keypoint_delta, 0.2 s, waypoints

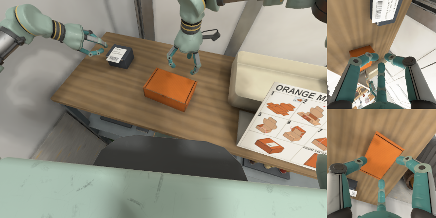R 86 408 441, 3 100 7, -43 8 -90, 75, tips 0 -46 146, 40 23 147, -39 23 147. L -266 409 549, 59 68 44, -34 -28 90, 18, tips 0 17 146, 14 -9 147, -15 -9 146. Base. Head 5 60. Camera 1478, 0 87 50, 100 0 0

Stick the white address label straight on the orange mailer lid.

R523465516497505492493496484t500500500i501500500m500500500 L487512501510478511504488514t500500500i501501500m500500500 B500500500
